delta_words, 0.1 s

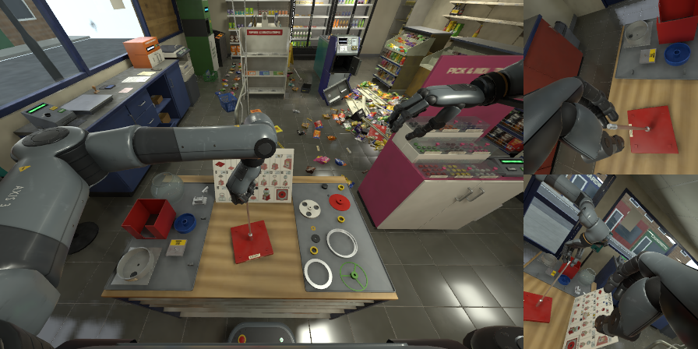R 360 239 387, -40 91 8, -90 -41 17, 35, tips 17 21 124, 26 72 125, 6 72 124, -13 41 67. L -47 441 349, 23 95 21, 71 -31 63, 22, tips 17 -28 123, 25 -67 124, 6 -67 124, -13 -40 65. Base. Head 0 46. Camera 812, 0 72 70, 100 0 0

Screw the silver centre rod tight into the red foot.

R right 0 open 1t500499500i500500500m500500500r500500500 L left 1 ccw 1 open 1t500500500i500500500m500500500r500500501
